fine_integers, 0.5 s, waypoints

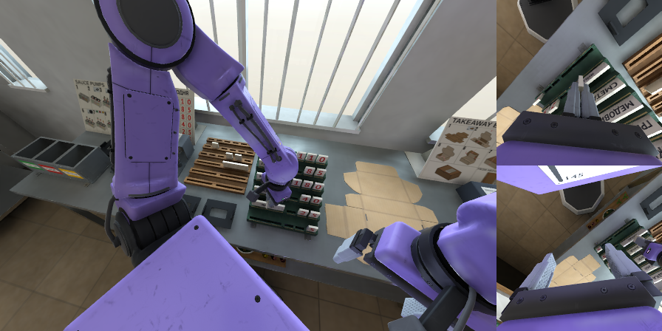R 257 -75 381, 0 0 -100, 0 100 0, 94. L 354 174 168, 0 2 -100, 37 93 2, 7. Base. Head 43 51. Camera 105 52 695, 46 43 -78, 68 -73 0
25745,-7528,38115,-3,-31411,7,9400,35414,17442,16825,-5916,-30833,-248,684,0,0,0,7528,8920

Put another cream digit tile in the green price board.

25775,-7524,38102,-1,-31404,-15,9400,40239,5894,13128,-15077,-27537,-88,0,-1,-7,-2,7529,8916
